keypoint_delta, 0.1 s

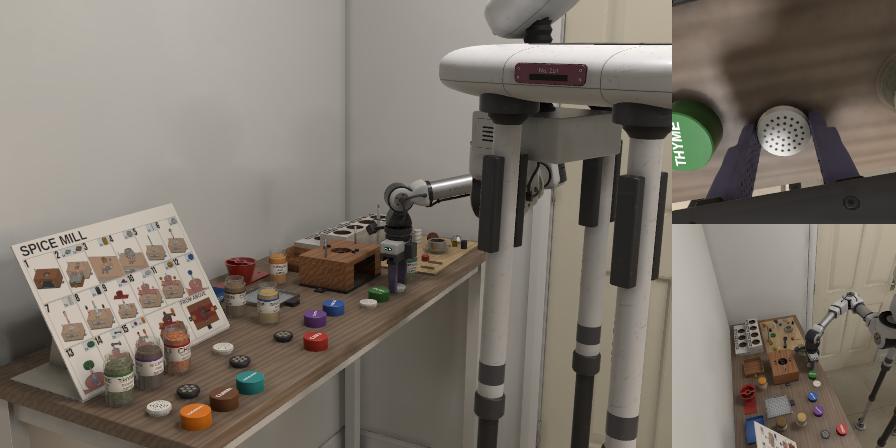R 152 603 1879, 0 100 0, 49 1 87, 40. Base. Camera 620, 0 23 97, 100 0 0

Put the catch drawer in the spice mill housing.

R506490497505500508495500492 B500500500
